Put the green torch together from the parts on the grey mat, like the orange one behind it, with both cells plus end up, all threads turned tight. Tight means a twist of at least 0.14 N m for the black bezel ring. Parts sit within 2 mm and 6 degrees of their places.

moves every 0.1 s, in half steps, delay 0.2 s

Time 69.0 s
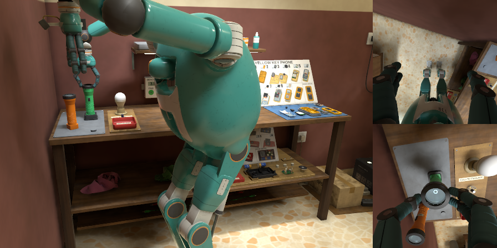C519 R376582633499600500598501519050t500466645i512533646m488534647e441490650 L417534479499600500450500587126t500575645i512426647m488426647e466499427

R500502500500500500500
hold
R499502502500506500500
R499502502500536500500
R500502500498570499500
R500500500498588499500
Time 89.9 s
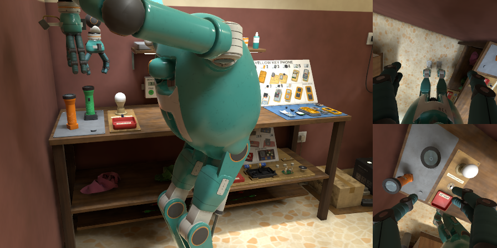C519 R392562621500600500569500572068t500457646i512541647m488542647e454467640 L416534479499600500450500587126t500575645i512426647m488426647e466499427

hold
hold
hold
hold
hold
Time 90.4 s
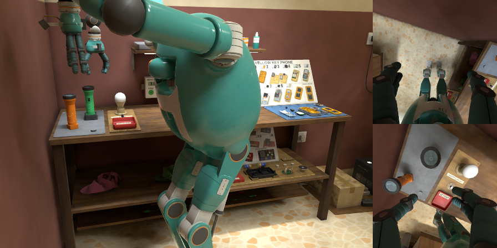C519 R392562621500600500569500572068t500457646i512541647m488542647e454467640 L417534479499600500450500587126t500575645i512426647m488426647e466499427

hold
hold
hold
hold
hold
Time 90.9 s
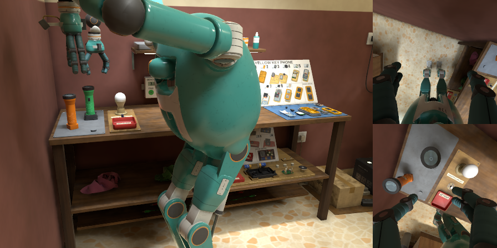C519 R392562621500600500569500572068t500457646i512541647m488542647e454467640 L417534479499600500450500587126t500575645i512426647m488426647e466499427

done
